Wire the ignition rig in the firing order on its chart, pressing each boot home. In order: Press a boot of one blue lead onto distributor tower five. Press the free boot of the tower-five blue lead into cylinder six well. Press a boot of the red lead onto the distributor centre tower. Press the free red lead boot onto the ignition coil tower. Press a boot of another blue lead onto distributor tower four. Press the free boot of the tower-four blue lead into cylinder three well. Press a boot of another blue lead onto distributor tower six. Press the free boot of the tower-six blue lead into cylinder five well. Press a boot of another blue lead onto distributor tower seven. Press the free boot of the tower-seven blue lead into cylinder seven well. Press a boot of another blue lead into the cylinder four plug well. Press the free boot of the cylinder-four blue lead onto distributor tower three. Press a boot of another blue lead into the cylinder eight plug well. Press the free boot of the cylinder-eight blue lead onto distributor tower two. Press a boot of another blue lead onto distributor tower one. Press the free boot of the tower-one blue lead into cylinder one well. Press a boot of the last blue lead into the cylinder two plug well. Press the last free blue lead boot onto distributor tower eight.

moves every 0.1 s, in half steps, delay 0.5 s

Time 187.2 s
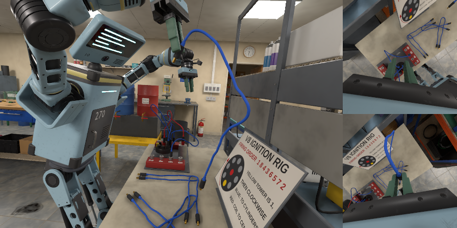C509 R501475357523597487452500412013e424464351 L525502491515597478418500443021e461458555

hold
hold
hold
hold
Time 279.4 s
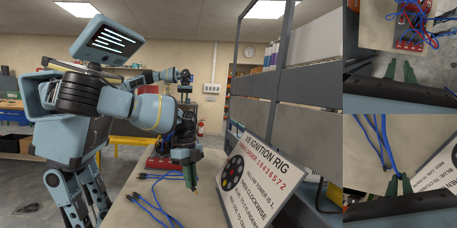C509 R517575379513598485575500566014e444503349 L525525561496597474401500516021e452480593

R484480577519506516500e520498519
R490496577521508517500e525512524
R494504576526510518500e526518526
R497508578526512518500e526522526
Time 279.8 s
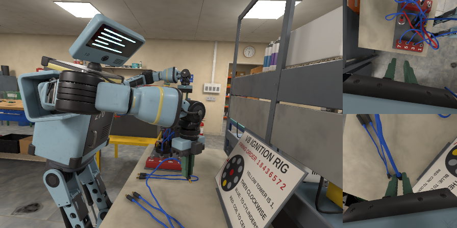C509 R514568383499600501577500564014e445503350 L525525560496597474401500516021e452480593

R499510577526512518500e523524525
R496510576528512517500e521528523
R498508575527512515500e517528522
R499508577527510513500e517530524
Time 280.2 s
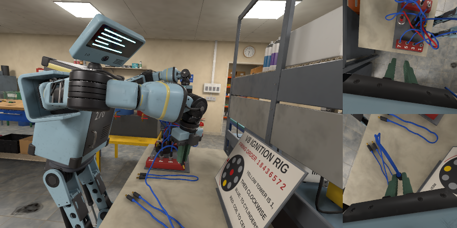C509 R510564401486597519580500560014e450503355 L524525561496597474401500516021e452480593

R500514581522508513500e520532528
R505512586519508509500e524528533
R509514591514510506500e525522539
R514512594510514506500e525518545
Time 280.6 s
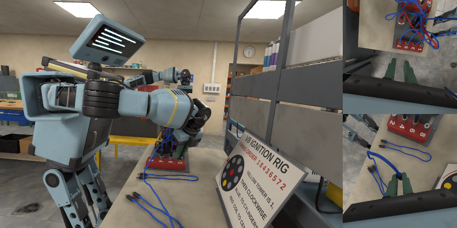C509 R509566416477590537585500553014e454507360 L525525561496597474401500516021e452480593

R515514591507516504500e524518547
R517516591507516504500e522520550
R519518590507516504500e523522552
R518520588507516504500e521522552
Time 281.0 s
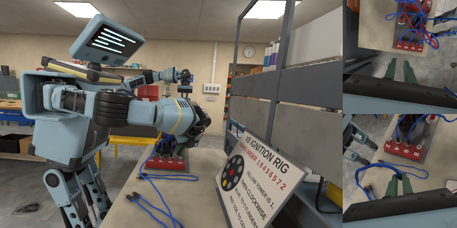C509 R509569434471580553588500547014e458514366 L525525560496597474401500516021e452480593

R517526576507512502500e516524550
R512536559504508501500e511526547
R507544533e505528534
R504544513e501526520
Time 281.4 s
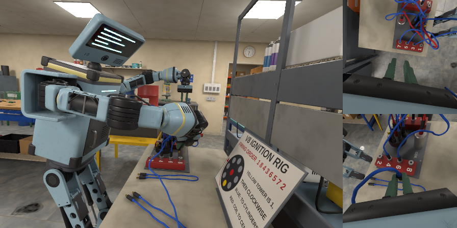C509 R512572455475575561593501537014e464518377 L525525561496597474401500516021e452480593

R501530502e500516508
hold
R499500498500500500500
R498500501
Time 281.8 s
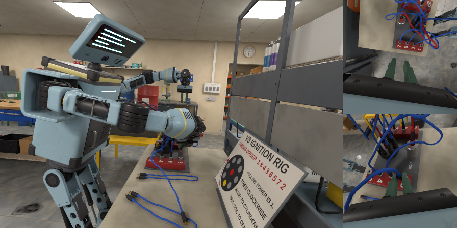C509 R515578472478571567596502529014e467523388 L525525561496597474401500516021e452480593

hold
hold
hold
hold
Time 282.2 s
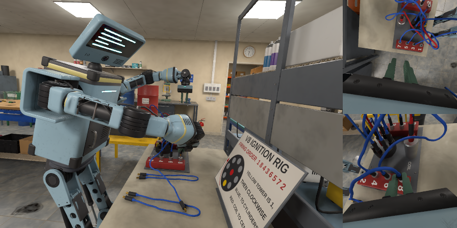C509 R516584473479571567596502529014e467527391 L525525560496597474401500516021e452480593

hold
hold
hold
hold
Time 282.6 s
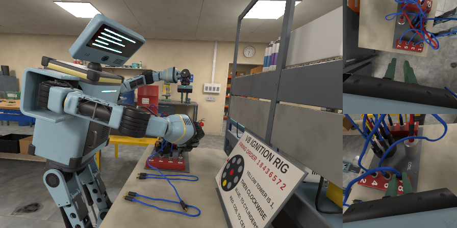C509 R516584474479571567596502529014e467527391 L525525561496597474401500516021e452480593

hold
hold
hold
hold
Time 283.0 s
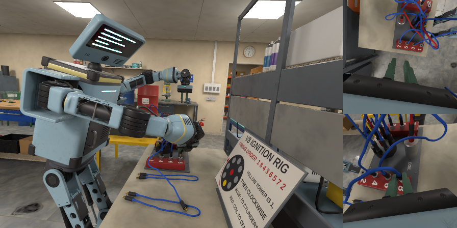C509 R516584474479571567596502529014e467527391 L525525561496597474401500516021e452480593

hold
hold
R502508501
R504518505
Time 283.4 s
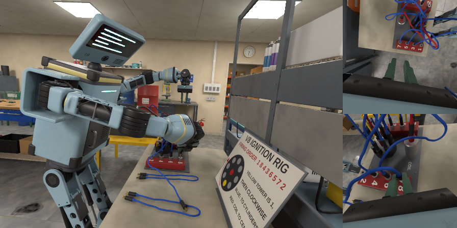C509 R516584474479571567596502529014e467527391 L525525561496597474401500516021e452480593

R501520504
R501518502
R500518500
R500522500
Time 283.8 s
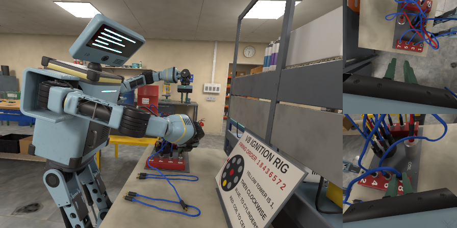C509 R516584474479571567596502529014e467527391 L525525561496597474401500516021e452480593

R500526500
R500526500
R500526500
R500516500
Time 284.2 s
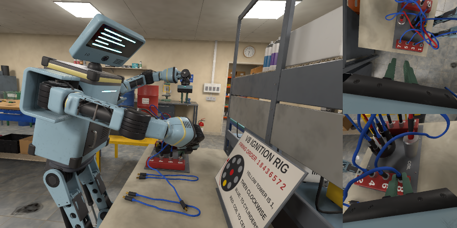C509 R516588474479571567596502529014e467529393 L525525561496597474401500516021e452480593

R500508500
R500500500
R500498500
hold
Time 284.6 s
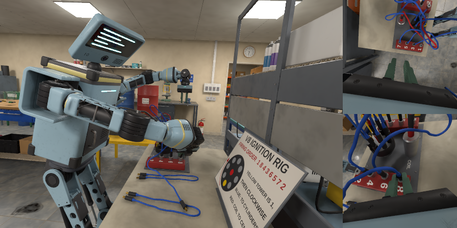C509 R516590474479570568596501529014e467531394 L524525560496597474401500516021e452480593

hold
hold
R500498500500500500510
R500498500500500500508
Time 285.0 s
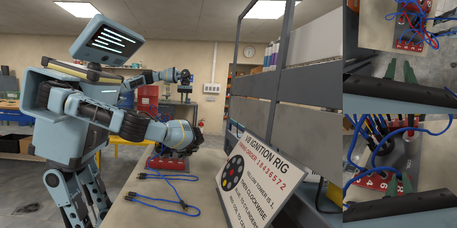C509 R516590474479571568596502529014e467531394 L525525561496597474401500516021e452480593

hold
hold
R501498496
R505484482
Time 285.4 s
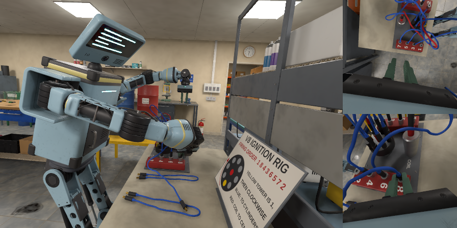C509 R516590474479571567596502529014e467531394 L525525561496597474401500516021e452480593

R509466464e500476477
R509460450e497470468
R511462441498500499500e496472464
R507472434484498496500e497464466
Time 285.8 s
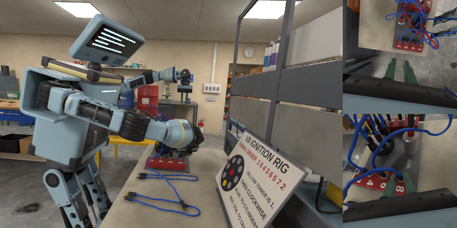C509 R516590474479571567596501529022e467531393 L525525561496597474401500516021e452480593

R506476432473496493500e498452469
R502478433468496490500e497448474
R500486434466496489500e496450476
R503484435466494489500e495450481
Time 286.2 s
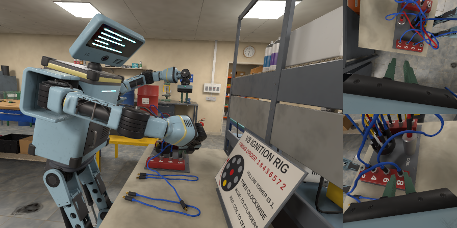C509 R518583467479571567596501528022e467526389 L525525561496597474401500516021e452480593

R501488435466494489500e496454485
R501490435465496487500e491456484
R498492432465496487500e489460482
R494504425470496490500e487470477
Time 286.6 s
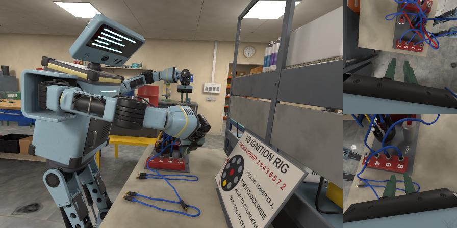C509 R519578452482582554595501530022e466517381 L525525561496597474401500516021e452480593

R493512421473496491500e484476471
R493514436470496490500
R492512457468496488500
R493514467465496487500
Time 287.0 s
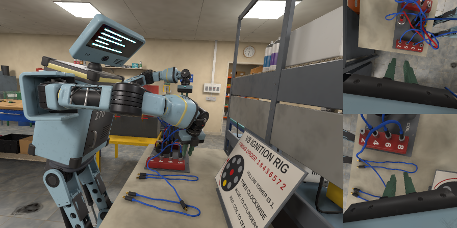C509 R520575438490595530594500533022e464507377 L525525561496597474401500516021e452480593

R493516469465496487500
R491520469465496487500
R491520469465498487500e508482521
R491518469467496486500
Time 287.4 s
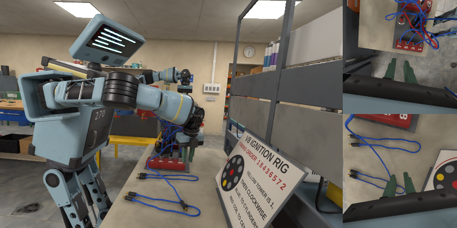C509 R518577422497600507593500536022e461501372 L525525560496597474401500516021e452480593

R491518469467496486500e506500515
R491518469467496486500e508516512
R491520469467496486500e509528510
R491524469467498484500e508536508
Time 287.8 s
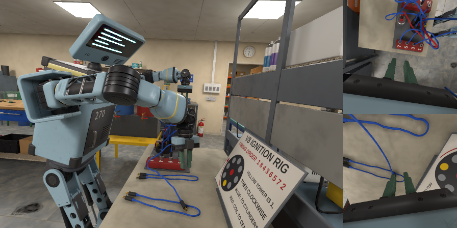C509 R517581414508598481592500539022e462497374 L525525561496597474401500516021e452480593

R492524471469498484500e508540508
R492536471476496488500e503552497
R492550471484498494500e499566488
R494552479491500496500e498556494
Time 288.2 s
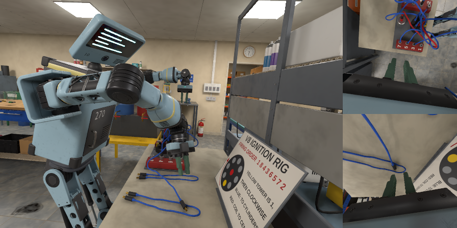C509 R515585407520589458591500542022e463496378 L524525561496597474401500516021e452480593

R497548490
R499528498
hold
hold
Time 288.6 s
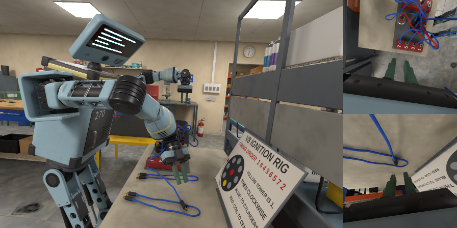C509 R513591401530575441589500545022e465506378 L525525561496597474401500516021e452480593

R500502500
hold
R503506495507500502500
R508510490512502505500
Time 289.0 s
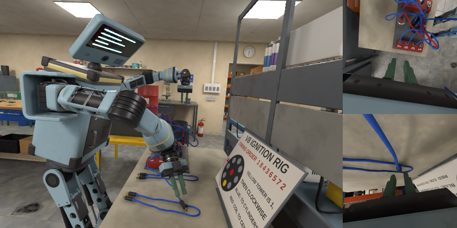C509 R512601398531572438589500545022e465515378 L525525561496597474401500516021e452480593

R507512488515502508500
R506512490515502508500
R506512490514502506500
R504514493512500505500
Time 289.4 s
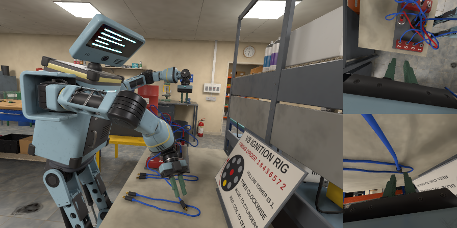C509 R512601398531572439589500545022e465515378 L525525561496597474401500516021e452480593

R501518498
R500520500
R501514502
hold
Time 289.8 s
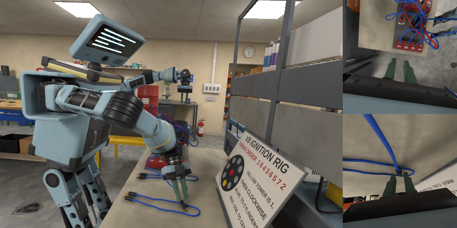C509 R514604396526580446590500543022e463516374 L525525560496597474401500516021e452480593

hold
R498500501500502500479
hold
R500500500500500500500
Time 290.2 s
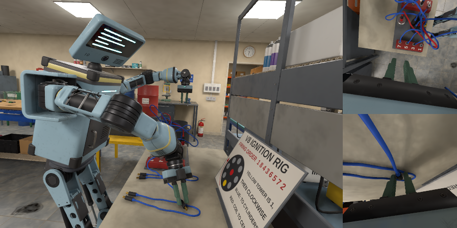C509 R514607395524583449590500543022e462518372 L525525561496597474401500516021e452480593

hold
hold
hold
hold
